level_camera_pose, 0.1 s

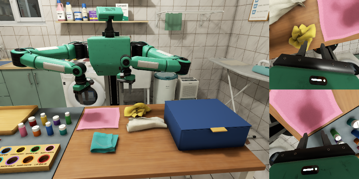R -328 464 917, 2 100 0, -36 1 -93, 44. L -58 423 965, -2 100 1, -93 -2 36, 44. Base. Camera 1391, 0 39 92, 100 0 0
R418616479502600500464501407044 L485606491498600501407498536044 B500500500

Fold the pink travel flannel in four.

R417617482503600501470502405044 L483608492497600500414497550044
